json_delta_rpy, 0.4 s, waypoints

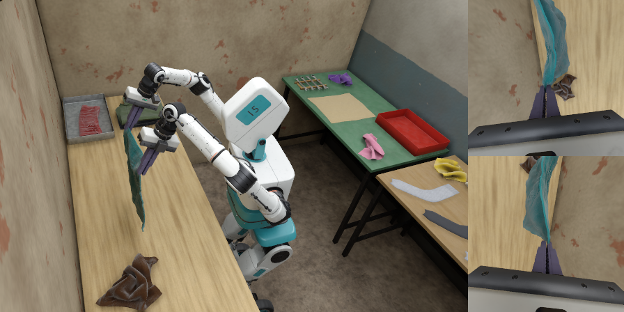R 556 -187 1245, 45 5 -89, 89 9 45, 3. L 530 72 1246, 45 5 -89, -89 -9 -46, 4. Base. Camera 577 1001 2134, -29 -70 -66, -95 29 11

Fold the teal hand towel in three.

{"right": {"position": {"x": 26.8, "y": 0.0, "z": -13.8}, "rotation": {"roll": 0.4, "pitch": -2.2, "yaw": 0.0}, "grip": 0.00}, "left": {"position": {"x": 26.3, "y": 5.1, "z": -17.9}, "rotation": {"roll": 0.4, "pitch": -1.8, "yaw": -0.3}, "grip": 0.00}, "base": {"forward": 0.0, "left": -0.1, "turn_left": 0.0}}
